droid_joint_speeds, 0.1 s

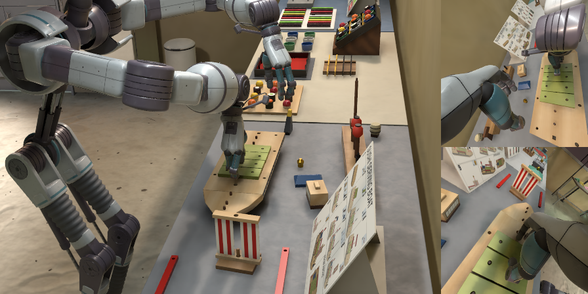R joints 115 24 -112 109 -100 97 -9, 610 -41 78, -1 16 -99, 9 -98 -16, 33, tips 23 22 136, 24 95 139, 8 56 79. L joints 107 62 -82 115 83 -61 9, 669 207 253, -2 6 -100, -71 70 6, 72, tips 22 -13 153, 34 -105 155, 9 -106 154. Torso joints 482. Base. Camera 1179 -1624 1000, -33 83 -45, 94 34 -6

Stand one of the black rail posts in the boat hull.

[0.16, 0.05, 0.10, 0.10, 0.13, 0.10, -0.10, 0.71, 0.000, 0.000, 0.000, 0.002, -0.009, -0.010, 0.000, 0.000, 0.040, 0.00, -0.43, -0.01, -0.53, -0.11, 0.00, 0.12, 0.55, 0.000, -0.024, 0.000, 0.000, 0.042, 0.000, 0.000, 0.028, 0.000, 0.006, 0.000, 0.000, 0.00]
